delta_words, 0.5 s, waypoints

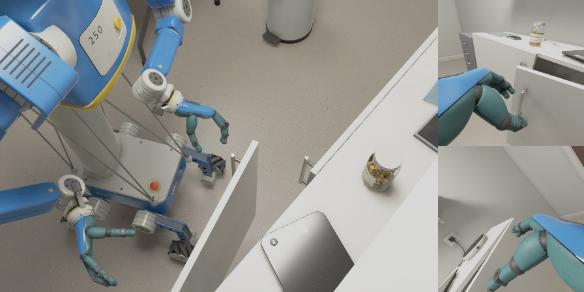R -287 1050 269, 95 5 -32, -32 3 -95, 96, tips 15 -12 123, 21 106 124, 4 106 125. L -84 1093 584, 25 70 -67, -93 0 -36, 54, tips 15 -12 125, 21 -81 126, 4 -81 125. Base. Camera 1927, -5 88 46, 100 6 0

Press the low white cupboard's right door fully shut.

R near 1 tipaway 0 L left 3 down 15 near 92 ccw 2 open 1t500499500i500499500 B500500500
